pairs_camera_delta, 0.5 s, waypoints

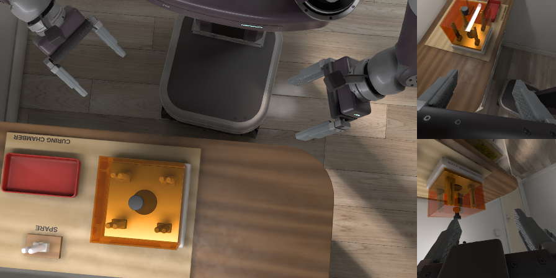R -209 -132 1047, 56 59 58, 68 -73 9, 94. L 167 -56 981, -66 27 70, -9 -95 29, 94. Base. Camera 1288, 0 -11 -99

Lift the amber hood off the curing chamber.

R: position x=+4 y=-3 z=-1 rotation rx=+0.0 ry=-0.2 rz=+0.0 | L: position x=+4 y=-2 z=+0 rotation rx=+0.0 ry=-0.2 rz=+0.0 | base forward=+16 left=-23 turn_left=+2.9
